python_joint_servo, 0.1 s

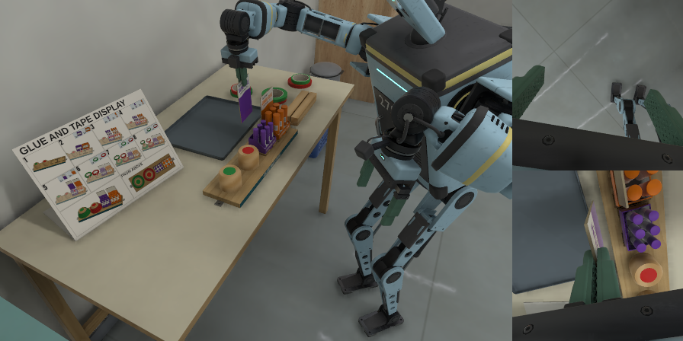R joints 125 52 -91 93 99 -107 -3, 494 -335 253, -9 -9 -99, -70 71 0, 2. L joints 125 73 -78 125 99 -102 -134, 395 341 285, 20 1 -98, -12 -99 -3, 110. Torso joints 457. Base. Camera 779 807 833, -21 -74 -64, -96 29 -3
right.servo_j([2.176, 0.906, -1.587, 1.623, 1.729, -1.872, -0.053])
right.gripper.move(0.002)
left.servo_j([2.175, 1.271, -1.358, 2.179, 1.729, -1.780, -2.338])
left.gripper.move(0.110)
torso.move(0.457)
base.move(0.000, 0.000, 0.000)

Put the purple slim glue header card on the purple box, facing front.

right.servo_j([2.191, 0.830, -1.621, 1.651, 1.766, -1.829, 0.047])
right.gripper.move(0.004)
left.servo_j([2.178, 1.271, -1.355, 2.181, 1.731, -1.782, -2.335])
